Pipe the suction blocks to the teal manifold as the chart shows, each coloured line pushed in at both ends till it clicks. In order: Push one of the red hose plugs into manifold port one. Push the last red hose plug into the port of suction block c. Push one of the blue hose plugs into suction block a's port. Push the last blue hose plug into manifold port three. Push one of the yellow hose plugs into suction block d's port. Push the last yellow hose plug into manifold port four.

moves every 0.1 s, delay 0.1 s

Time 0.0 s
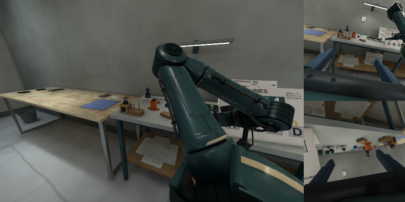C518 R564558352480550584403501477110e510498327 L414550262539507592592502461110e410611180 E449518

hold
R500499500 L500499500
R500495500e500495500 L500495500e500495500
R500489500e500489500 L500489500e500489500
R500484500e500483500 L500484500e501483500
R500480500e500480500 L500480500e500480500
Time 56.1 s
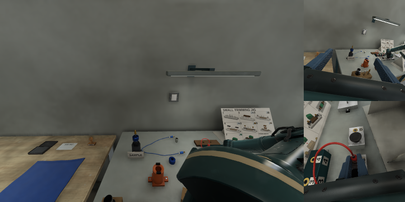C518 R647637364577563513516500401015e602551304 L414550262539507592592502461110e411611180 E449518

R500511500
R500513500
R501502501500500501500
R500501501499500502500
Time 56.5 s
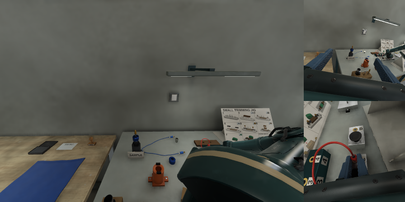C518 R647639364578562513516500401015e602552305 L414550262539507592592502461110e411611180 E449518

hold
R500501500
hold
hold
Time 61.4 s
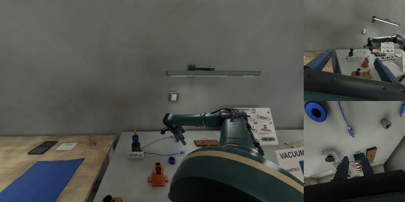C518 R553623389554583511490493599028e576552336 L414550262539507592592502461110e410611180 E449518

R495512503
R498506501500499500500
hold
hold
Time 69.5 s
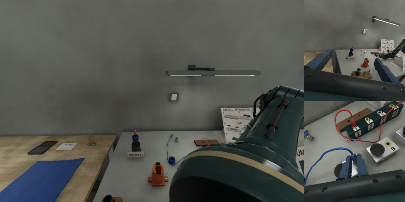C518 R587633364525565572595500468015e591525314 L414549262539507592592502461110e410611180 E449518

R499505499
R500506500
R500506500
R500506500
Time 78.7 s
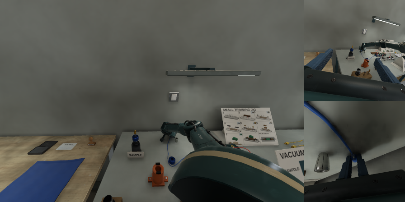C518 R544646438535577554416500554015e549568346 L414550262539507592592502461110e410611180 E449518

R498464492498497497500
R497455486496492494500
R495453478493488490500
R493454469490484486500
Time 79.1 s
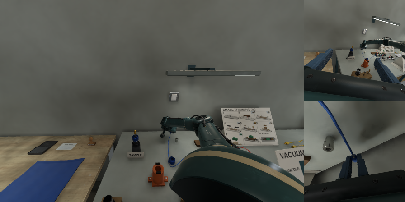C518 R543630433535577554412507547015e561559343 L414550262539507592592502461110e410611180 E449518

R491458462488481484500
R491463457487480483500
R491466453487479483500
R491469451487479482500
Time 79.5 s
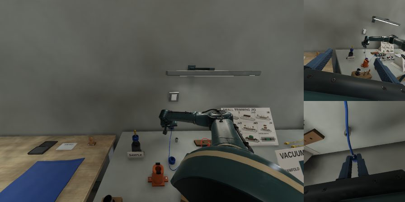C518 R539613416538577551408534518015e572552338 L414550262539507592592502461110e410611180 E449518

R493472449487479482500
R498475449487479482500
R506478450487479482500
R517481456487479482500
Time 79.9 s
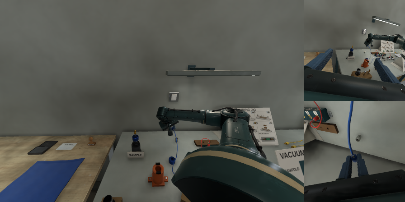C518 R537601395542576549419556482015e581549332 L414550262539507592592502461110e410611180 E449518

R528484463486479482500
R541488474486479482500e531490467
R550492484486479483500e533490460
R555496494487479483500
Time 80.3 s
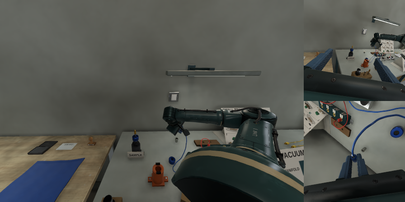C518 R550594381546574549446567448015e593545318 L414550262539507592592502461110e410611180 E449518

R558498500487479482500
R559500505487479482500
R559500508488479483500
R559501510488479483500e511484468
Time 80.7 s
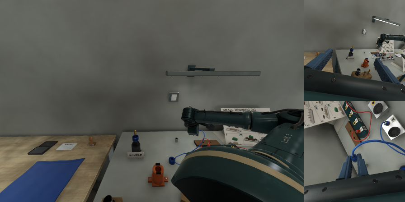C518 R575594382549572549483563424015e601537302 L414550262539507592592502461110e410611180 E449518

R558502511488479483500e506487476
R557504512487479483500e503486482
R557506513487478483500
R556509515488478483500
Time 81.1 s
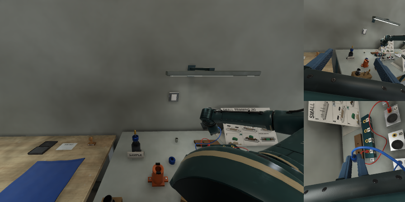C518 R600595386551569551522547415015e603531294 L414550262539507592592502461110e410611180 E449518

R554514516488479483500
R549521515488479483500
R542529514488479483500e496506517
R533538512489481485500
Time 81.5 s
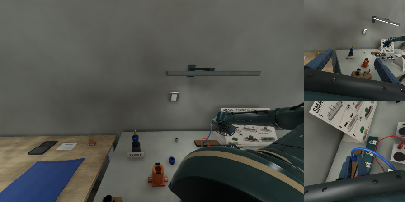C518 R620600392551566554553525419015e601528297 L414550262539507592592502461110e410611180 E449518

R526544509491484487500
R517545506494489491500
R509541505496493495500
R503532503498497498500e497521514
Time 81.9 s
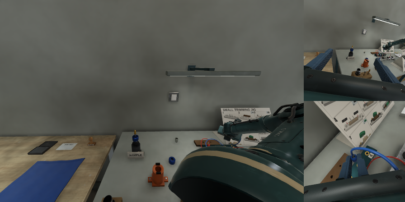C518 R633619395550564558574502433015e598537308 L414550262539507592592502461110e410611180 E449518

R501522501499499499500e499516507
R500513500
R499508500
hold
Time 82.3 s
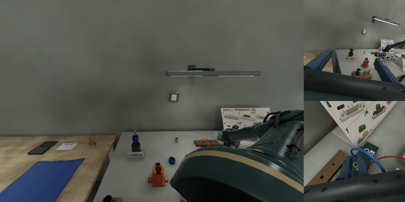C518 R634628396550565558576500435015e598542310 L414550262539507592592502461110e410611180 E449518

hold
hold
R499501500
R498503501
R497504501
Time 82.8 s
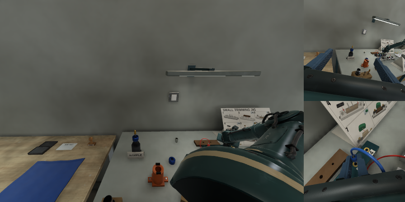C518 R634629396550565558575500434015e598543310 L414550262539507592592502461110e410611180 E449518

R496504500
R497505499
R499506500
R501506500
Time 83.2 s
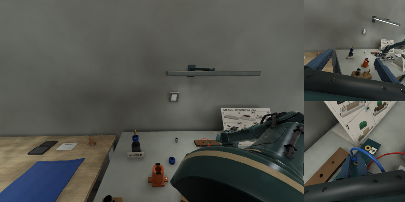C518 R632631396550565558576500434015e598543311 L414550262539507592592502461110e410611180 E449518

R500506500
R500506500
R500506501
R500507501
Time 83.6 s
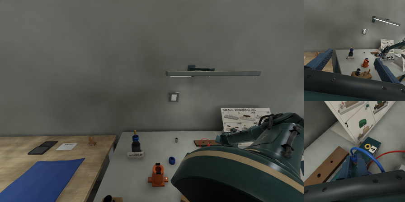C518 R633633396550564558575500434015e597545312 L414550262539507592592502461110e410611180 E449518

R500508501
R500508501
R500510501
R500512501
